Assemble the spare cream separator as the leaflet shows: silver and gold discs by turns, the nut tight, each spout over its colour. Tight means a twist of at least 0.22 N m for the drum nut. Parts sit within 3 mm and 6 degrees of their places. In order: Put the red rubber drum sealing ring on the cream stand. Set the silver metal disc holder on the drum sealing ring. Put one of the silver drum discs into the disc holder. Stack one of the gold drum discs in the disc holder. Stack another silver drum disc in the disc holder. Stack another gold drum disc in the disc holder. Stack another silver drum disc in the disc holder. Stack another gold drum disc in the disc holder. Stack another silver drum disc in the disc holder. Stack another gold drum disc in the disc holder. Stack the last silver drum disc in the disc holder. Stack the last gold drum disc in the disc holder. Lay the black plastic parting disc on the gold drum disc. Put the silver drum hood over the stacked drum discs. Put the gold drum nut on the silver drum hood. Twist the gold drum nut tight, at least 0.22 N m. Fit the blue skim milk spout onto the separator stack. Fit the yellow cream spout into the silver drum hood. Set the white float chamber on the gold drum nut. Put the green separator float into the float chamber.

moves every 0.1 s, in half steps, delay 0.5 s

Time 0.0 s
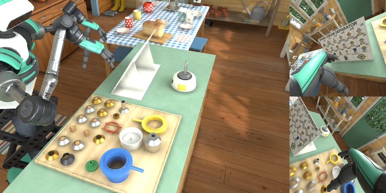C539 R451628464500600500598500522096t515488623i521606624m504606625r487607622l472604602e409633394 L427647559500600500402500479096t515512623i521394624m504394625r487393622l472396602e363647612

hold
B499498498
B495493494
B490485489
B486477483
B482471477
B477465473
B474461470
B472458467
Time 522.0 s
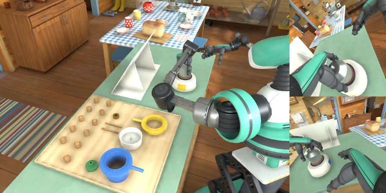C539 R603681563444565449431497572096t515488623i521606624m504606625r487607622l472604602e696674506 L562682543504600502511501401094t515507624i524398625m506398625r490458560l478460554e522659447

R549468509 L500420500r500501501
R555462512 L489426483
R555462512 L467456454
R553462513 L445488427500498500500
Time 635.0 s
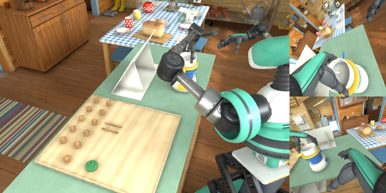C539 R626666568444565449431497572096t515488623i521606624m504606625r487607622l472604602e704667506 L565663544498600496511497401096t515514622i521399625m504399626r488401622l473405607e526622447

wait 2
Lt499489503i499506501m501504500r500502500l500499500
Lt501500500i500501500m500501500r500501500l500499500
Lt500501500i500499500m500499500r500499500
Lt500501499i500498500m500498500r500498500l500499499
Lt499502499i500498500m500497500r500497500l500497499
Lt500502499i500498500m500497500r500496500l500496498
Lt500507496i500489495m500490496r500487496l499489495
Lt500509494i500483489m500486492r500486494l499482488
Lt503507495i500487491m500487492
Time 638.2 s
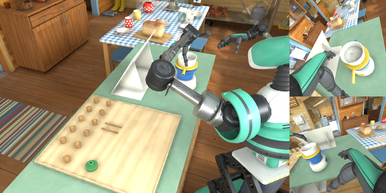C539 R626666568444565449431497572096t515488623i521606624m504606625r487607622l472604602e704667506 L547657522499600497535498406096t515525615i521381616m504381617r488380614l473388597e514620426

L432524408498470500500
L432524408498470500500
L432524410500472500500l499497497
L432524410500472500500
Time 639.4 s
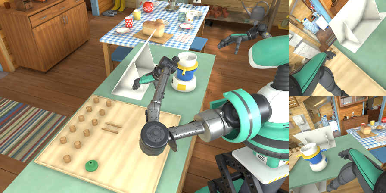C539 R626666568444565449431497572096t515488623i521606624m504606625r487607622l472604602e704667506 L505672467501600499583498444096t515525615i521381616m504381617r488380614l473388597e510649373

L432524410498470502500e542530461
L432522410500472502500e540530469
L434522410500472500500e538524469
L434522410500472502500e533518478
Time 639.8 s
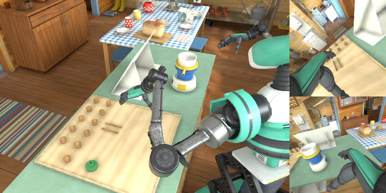C539 R626666568444565449431497572096t515488623i521606624m504606625r487607622l472604602e704667506 L491677449502600500592498461096t515525615i521381616m504381617r488380614l473388597e518661360

L432524410500472502500l499497497
L432524410500470502500
L434524410498470500500e517504487
L434522410498472502500e512506493
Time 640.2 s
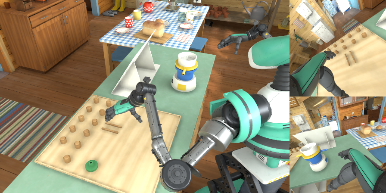C539 R626666568444565449431497572096t515488623i521606624m504606625r487607622l472604602e704667506 L476682431501600500598499481096t515525615i521381616m504381617r488380614l473388597e527667352

L434522414500474502500e508504495
L438520418500474502500e502498498
L452520439500480502500
L472526464498488502500
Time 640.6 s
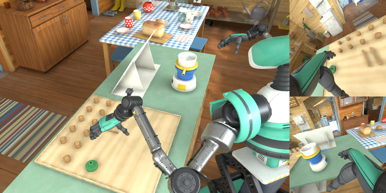C539 R626666568444565449431497572096t515488623i521606624m504606625r487607622l472604602e704667506 L462686412501600501600499501096t515525615i521381616m504381617r488380614l472388596e533670347

L489524487
L498512498500498502500
hold
hold
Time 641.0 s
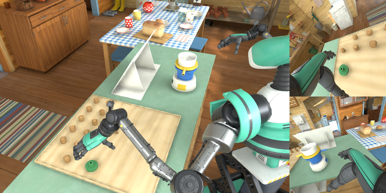C539 R626666568444565449431497572096t515488623i521606624m504606625r487607622l472604602e704667506 L449691395501600501598499520096t515525615i521381616m504381617r488380614l472388596e534670346

hold
hold
Lt500497502i501503503m501502502r500509503
Lt500493505i502508506m501506505r500543503l501519509
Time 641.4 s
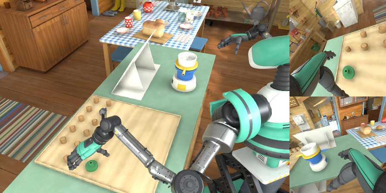C539 R626666568444565449431497572096t515488623i521606624m504606625r487607622l472604602e704667506 L445696390500600501597500526096t515525615i521381616m504381617r488380614l472388596e535670346

Lt502490507i502513508m502510507r501573478l504556504
Lt502489506i502510505m502511506r502565453l507571477
Lt500493503l505550455
Ll503518464
Lr501501491l500501482
hold
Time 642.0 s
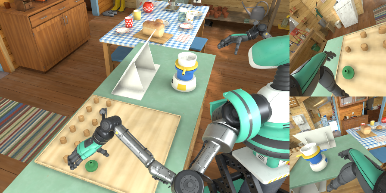C539 R626666568444565449431497572096t515488623i521606624m504606625r487607622l472604602e704667506 L445696390500600501597500526096t515523617i522384619m504383619r487395618l472391599e535670346

L498504502t499494501i500510501m500506500r500500496l500500497
L497516510t499489501i500515501m500512500
L495528514t500487501i500515501m500512500r500500499e496508506
L495536514t500489501i500512500m500512500
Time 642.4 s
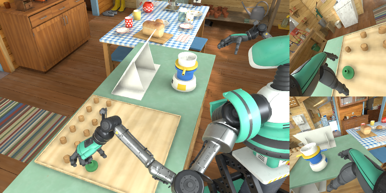C539 R626666568444565449431497572096t515488623i521606624m504606625r487607622l472604602e704667506 L445696390500600501597500526096t516513623i524394624m506393625r489460572l479462566e535670346

L497536508i500513500m500512500
L498528504i500512500m500512500
L500518500t500497498i500506500m500512500
L500508500t500492499i500505500m500510500
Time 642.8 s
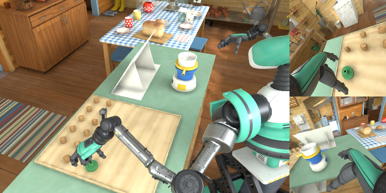C539 R626666568444565449431497572096t515488623i521606624m504606625r487607622l472604602e704667506 L445697391500600501597500526091t515508624i524404625m506399625r490460566l478461560e535670346

Lt500490500i500504500m500505500
Lt500488500m500503500
Lt500496500i499503500m500503500l501500499
Li500502500m500502500
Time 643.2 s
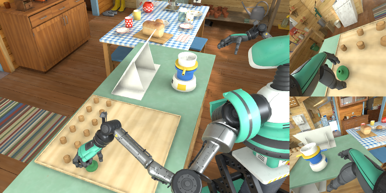C539 R626666568444565449431497572096t515488623i521606624m504606625r487607622l472604602e704667506 L444704393500600501597500526064t515496625i524420625m506415625r490460566l478461560e534671347

Lt500497500i500505500m500505500
Lt500495500i500505500m500505500
Lt500495500i500505500m500505500
Lt500495500i500505500m500505500
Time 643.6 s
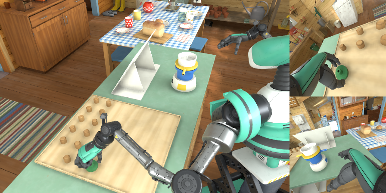C539 R626666568444565449431497572096t515488623i521606624m504606625r487607622l472604602e704667506 L444705393500600501597500526049t515488624i524425625m506424625r490460566l478461560e535672347

Lt500495500i500505500m500505500
Lt500495500i500505500m500505500
Lt500495500i500505500m500505500
Lt500495500i500505500m500505500
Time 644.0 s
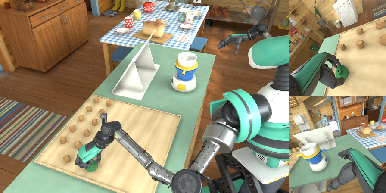C539 R626666568444565449431497572096t515488623i521606624m504606625r487607622l472604602e704667506 L444705393500600501597500526036t515481624i524431625m506430625r490460566l479461559e535672347

Lt500495500i500505500m500505500
Lt500495500i500506500m500505500
Lt500495500i500506500m500505500
Lt500494500i500506500m500505500
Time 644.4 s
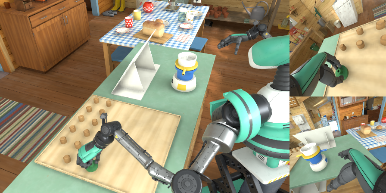C539 R626666568444565449431497572096t515488623i521606624m504606625r487607622l472604602e704667506 L444705393500600501597500526024t515476625i524437625m506436625r490460566l479461559e535672347

Lt500496499i499502499m500501499
Lt501490497i499504498m500504498r500499499l500499499
Lt501485495i498506497m500506496r500500497l500500497
Lt501483494i498508497m499508496
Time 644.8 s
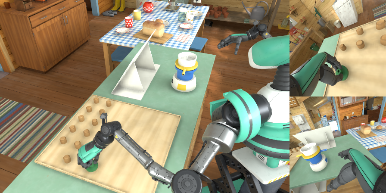C539 R626666568444565449431497572096t515488623i521606624m504606625r487607622l472604602e704667506 L444705393500600501597500526014t515471625i524442626m506441625r490460566l479461559e535672347

Li498509497m499509496r500500497l501500497
Lt501484495r500500497
Ll501499498
Lr500500497l500500498
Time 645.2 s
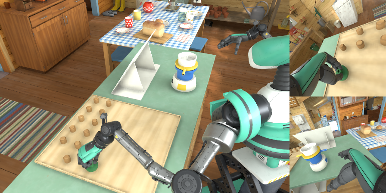C539 R626666568444565449431497572096t515488623i521606624m504606625r487607622l472604602e704667506 L444705393500600501597500526010t515469625i524445626m506443626r490460565l479461559e535672347

hold
L500498500r500499497l500500498
L500492500
L500482500
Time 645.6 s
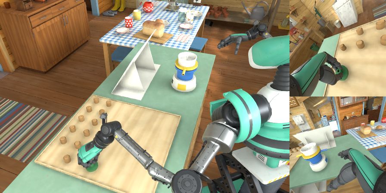C539 R626666568444565449431497572096t515488623i521606624m504606625r487607622l472604602e704667506 L444705393500600501597500526008t516468624i524445626m506444625r490460561l479461555e535672347

L500470500t500484495r500499498l500499499
L500464500
L500468500
L502476498r499499499l500499499e494500504
L502486500
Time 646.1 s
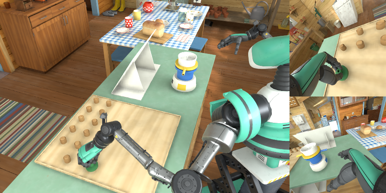C539 R626666568444565449431497572096t515488623i521606624m504606625r487607622l472604602e704667506 L444704393500600501597500526008t516468624i524446626m506444625r490459558l479460553e534671347

L500494500
hold
hold
L507492508500502500500
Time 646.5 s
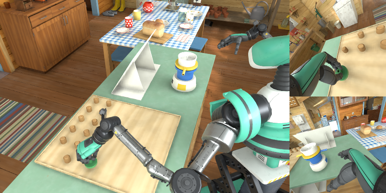C539 R626666568444565449431497572096t515488623i521606624m504606625r487607622l472604602e704667506 L444698393500600501597500526008t515468624i524446626m506444625r490459556l478459552e533670347

L515486519500506500500
L526480534500512500500
L535480546500516500500
L546478559500520500500e498504504
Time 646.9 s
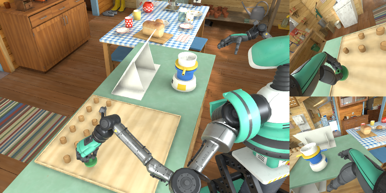C539 R626666568444565449431497572096t515488623i521606624m504606625r487607622l472604602e704667506 L444696393500600501597500526008t515468624i524446626m506444625r490458556l478459551e533670347

L555476571500522500500
L561472580500526500500
L566472584500528500500
L566470586502528498500e481496515
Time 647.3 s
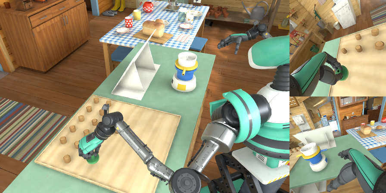C539 R626666568444565449431497572096t515488623i521606624m504606625r487607622l472604602e704667506 L447694397500600501598500522008t515468624i524446626m506444625r490458556l478459551e533670347

L566470586502528498500e475498522
L566470588502528500500
L568472588500528500500
L568470586500528500500
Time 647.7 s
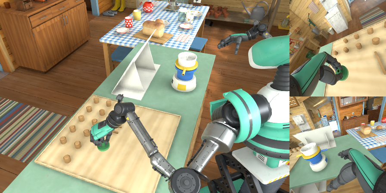C539 R626666568444565449431497572096t515488623i521606624m504606625r487607622l472604602e704667506 L457689410499600500600501506008t515468624i524446626m506444625r490458556l478459551e532670348

L566470586502530498500e460476539
L566470586502530498500e459478545
L566470588502528500500
L566470586502528500500
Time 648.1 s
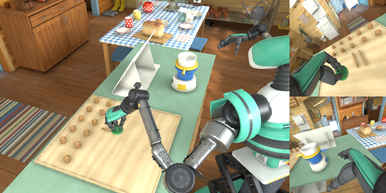C539 R626666568444565449431497572096t515488623i521606624m504606625r487607622l472604602e704667506 L471683428499600501599501486008t515468624i524446626m506444625r490458556l478459551e528668351

L568472586502528500500
L568470586502528500500
L568470586502528500500
L566470586502530498500
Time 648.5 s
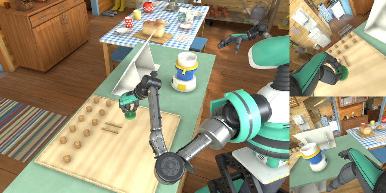C539 R626666568444565449431497572096t515488623i521606624m504606625r487607622l472604602e704667506 L485677446499600501594501466008t515468624i524446626m506444625r490458556l478459551e520663359

L566470586502530498500
L566470586502528500500
L566470588502528500500
L566470588502528500500e495440574
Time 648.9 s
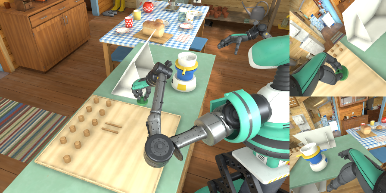C539 R626666568444565449431497572096t515488623i521606624m504606625r487607622l472604602e704667506 L499671464499600502586502448008t515468624i524446626m506444625r490458556l478459551e511653370

L566470586502528500500e503438578
L566470586502528500500
L566470586502528500500i498509496r500499500
L564470586504528500500
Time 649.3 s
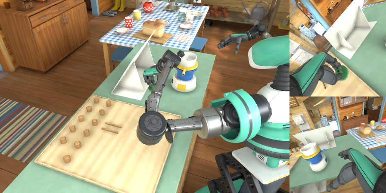C539 R626666568444565449431497572096t515488623i521606624m504606625r487607622l472604602e704667506 L513666481500600502573502432008t515468624i524446626m506444625r490458556l478459551e506641384

L564470588504528500500
L564470588502528500500e529462578
L566470586502528500500e533468578
L566472586504528500500e537474576
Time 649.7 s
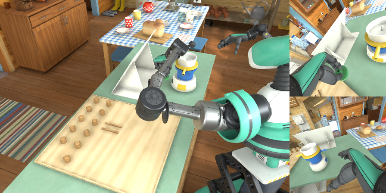C539 R626666568444565449431497572096t515488623i521606624m504606625r487607622l472604602e704667506 L528660499500600502558501419008t515468624i524446626m506444625r490458556l478459551e506629401

L564478584504528498500e539484576
L557488578502526500500e539492570
L549498571502524500500e536500564
L540504558504518500500e529504550
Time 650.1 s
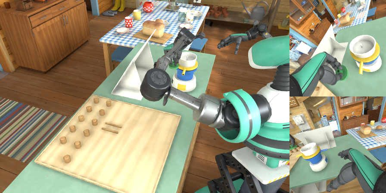C539 R626666568444565449431497572096t515488623i521606624m504606625r487607622l472604602e704667506 L541654517501600502541502409008t515468624i524446625m506444625r490457556l478458551e511620418

L529510542504514500500e522504537
L516514523502508500500
L505518510
L498512502
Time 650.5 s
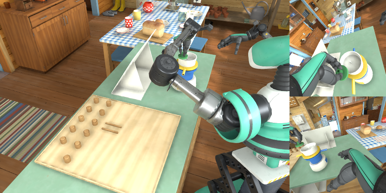C539 R626666568444565449431497572096t515488623i521606624m504606625r487607622l472604602e704667506 L554650532502600503524502403008t515468624i525446625m506444625r490457556l478458551e520616434

L498506498502500500500
hold
hold
L500498500
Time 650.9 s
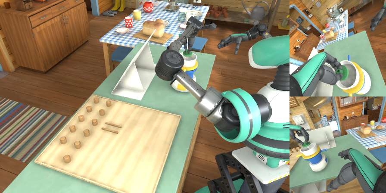C539 R626666568444565449431497572096t515488623i521606624m504606625r487607622l472604602e704667506 L562652543502600503511503401008t515468624i525446625m506444625r490457556l478458551e525617442

hold
hold
hold
L504502500498500504500t502484495
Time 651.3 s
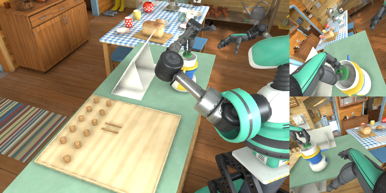C539 R626666568444565449431497572096t515488623i521606624m504606625r487607622l472604602e704667506 L562654543502600504511503401008t515468624i525446625m506444625r490457556l478458551e524618442

L506504502498500506500
L506510502
L502514500500500502500
L500518498
L498516498
L500516498
L500516500
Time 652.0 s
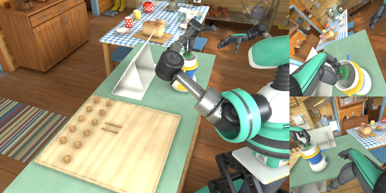C539 R626666568444565449431497572096t515488623i521606624m504606625r487607622l472604602e704667506 L563654544500600503511503401008t515468624i525446625m506444625r490457556l478458551e525617443

L500516500
L500514500
L500510498
hold
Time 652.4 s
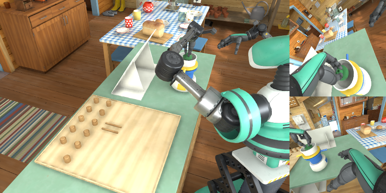C539 R626666568444565449431497572096t515488623i521606624m504606625r487607622l472604602e704667506 L563657544499600503511503401008t515468624i525446625m506444625r490457556l478458551e525619443

hold
hold
hold
L500502500
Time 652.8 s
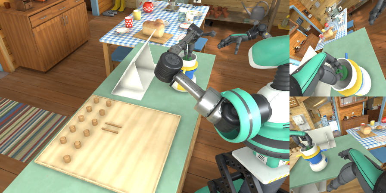C539 R626666568444565449431497572096t515488623i521606624m504606625r487607622l472604602e704667506 L563661544499600503511503401008t515468624i525446625m506444625r490457556l478458551e524620443

L500504500
Li497509496
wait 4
Lt501492498i499505498m500504498
Lt500501500i500501500m500501500
Li500499500m500499500
Lt500501500i500498500m500498500
Lt500501500i500498500m500497500
Lt500502500i500497500m500497500
Lt500509500i500488500m500489500r500501504l500501503
Lt500511500i499485500m500488500
